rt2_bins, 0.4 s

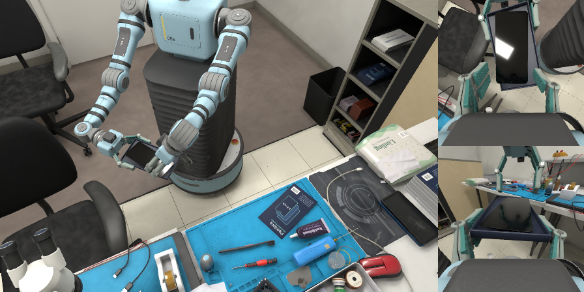R 528 13 60, 7 99 -10, 100 -7 0, 96. L 551 113 101, -7 -49 -87, -97 25 -6, 84. Camera 1002 486 882, -58 -22 -79, -33 94 -2

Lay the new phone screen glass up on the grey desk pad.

0 128 128 128 128 128 128 70 128 127 114 128 128 128 75
